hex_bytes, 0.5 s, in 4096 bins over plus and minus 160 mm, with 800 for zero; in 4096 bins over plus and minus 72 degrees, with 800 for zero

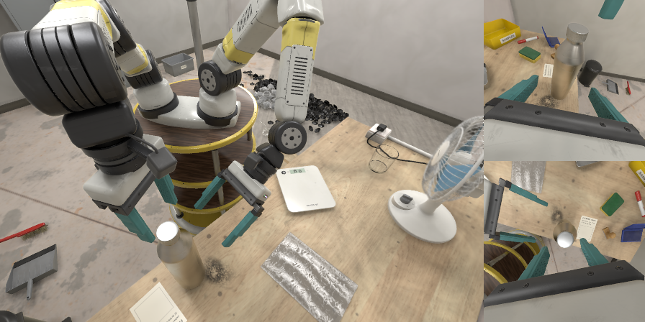R -153 351 201, 3 100 -3, -29 -2 -96, 67. L -72 473 254, -65 57 -50, -62 -1 79, 110. Camera 662, -1 72 69, 100 1 0

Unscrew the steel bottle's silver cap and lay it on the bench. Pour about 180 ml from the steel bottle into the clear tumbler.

85E8258378177CD8026317D57D88827D87F4825000
